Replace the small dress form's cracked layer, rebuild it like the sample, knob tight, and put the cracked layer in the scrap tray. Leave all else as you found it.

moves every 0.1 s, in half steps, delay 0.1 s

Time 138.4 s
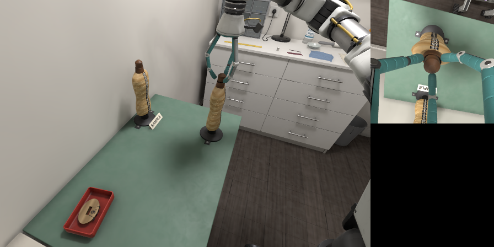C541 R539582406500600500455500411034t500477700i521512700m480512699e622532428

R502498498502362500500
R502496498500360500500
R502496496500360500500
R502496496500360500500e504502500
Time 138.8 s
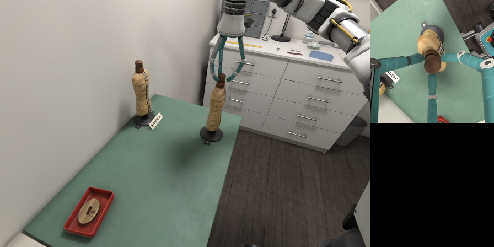C541 R539582407500600500532500405034t500477700i521512700m480512699e622533428

R500498496502360500500
R502498498502362500500
R502498498500362500500
R502498498500360500500
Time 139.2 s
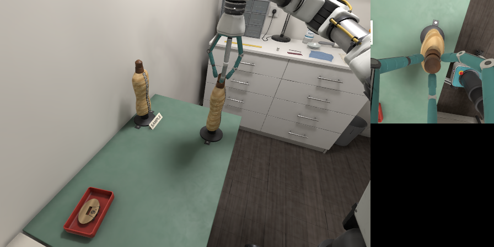C541 R539582407500600500589500455034t500477700i521512700m480512699e621533428

R500498498500360500500e506504500
R502496496500360502500
R502496496500360502500
R502496496500360500500
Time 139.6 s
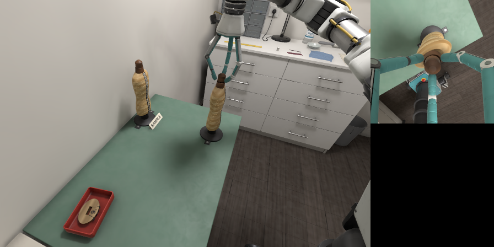C541 R539582407500600500595500532034t500477700i521512700m480512699e622534428

R502498498500360500500e504504500
R500498498502362500500
R500496496500362500500
R502498496500360500500
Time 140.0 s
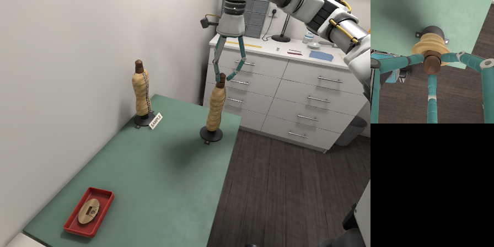C541 R539582407500600500544500590034t500477700i521512700m480512699e621534428

R502498496500360500500e506504500
R502498498500360500500
R502496498500360500500
R502496496500360500500
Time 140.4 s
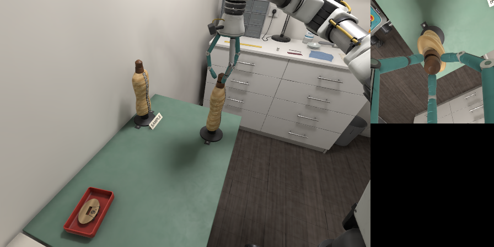C541 R539582407500600500467500594034t500477700i521512700m480512699e621534428

R500498496500360500500e506502500
R502498496500376500500
R502496498500404502500
R502498498500436500500
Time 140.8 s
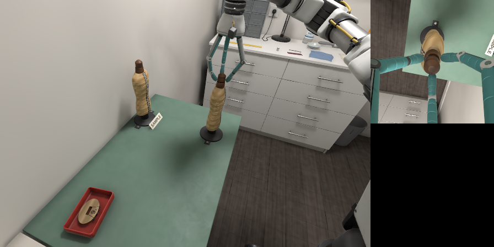C541 R539582406500600500413500550034t500477700i521512700m480512699e621534428

hold
hold
hold
Rt500505500i495497500m504498500
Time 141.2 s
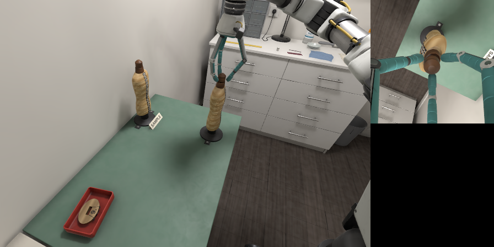C541 R539582407500600500407500537034t500477700i521512700m480512699e621534428

R502496496
Rt500505500i495497500m504498500
Rt500505500i495497500m504498500
Rt500501499i498499499m501499499
Rt500505498i493496497m506496498
Rt500509497i488493495m512493496
Rt500512496i485492494m515492495
R502496496500524500500i486492495m514492495
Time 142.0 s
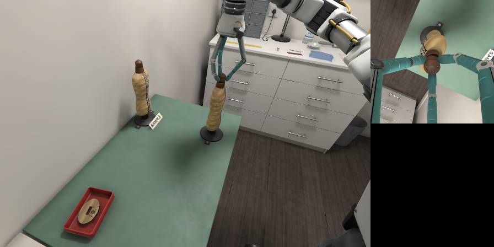C541 R539582407500600500407500537023t500482699i515508699m484509699e621534428

R500496496500566500500
R500496496500606500500t500510497
R500496498502630500500i485493495e506500500
R500496498502640500500
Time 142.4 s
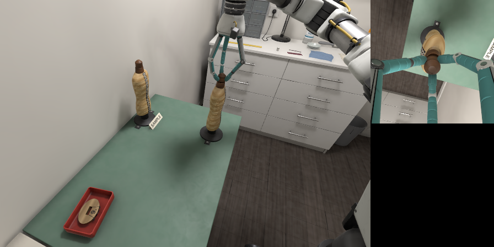C541 R539582407500600500427501569022t500483699i515508699m484510699e621534428

R500496496500642500500
R502496496500644502500
R502496498500644502500
R502496496500644500500e508496498
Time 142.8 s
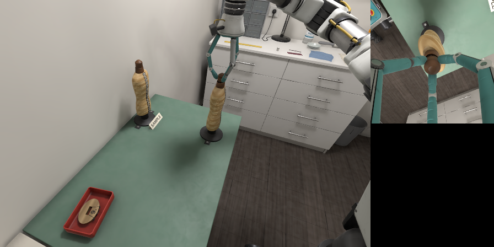C541 R539582407500600500499500600022t500483699i515508699m484510699e621534428

R502496496500644500500
R500496496500644500500
R502496496500644500500
R502496496500644500500
